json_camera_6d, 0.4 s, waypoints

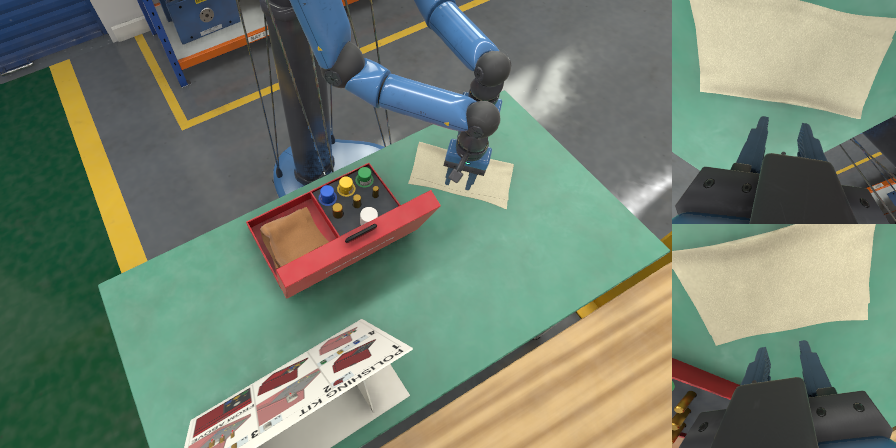R 306 -108 1135, 3 48 88, 94 27 -18, 40. L 354 -235 1202, 4 48 88, -94 -27 19, 40. Base. Camera 1843, -4 -48 -88
{"right": {"position": [0.306, -0.108, 1.135], "rotation": [0.326, -0.835, 0.443, 0.945, 0.272, -0.183], "gripper": 0.040}, "left": {"position": [0.354, -0.235, 1.202], "rotation": [-0.326, 0.835, -0.444, -0.945, -0.269, 0.188], "gripper": 0.040}, "base": [0.000, 0.000, 0.000]}

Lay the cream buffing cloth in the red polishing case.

{"right": {"position": [0.312, -0.096, 1.154], "rotation": [0.339, -0.829, 0.445, 0.940, 0.279, -0.196], "gripper": 0.040}, "left": {"position": [0.352, -0.203, 1.212], "rotation": [-0.336, 0.832, -0.441, -0.941, -0.277, 0.195], "gripper": 0.040}, "base": [0.000, 0.001, 0.000]}
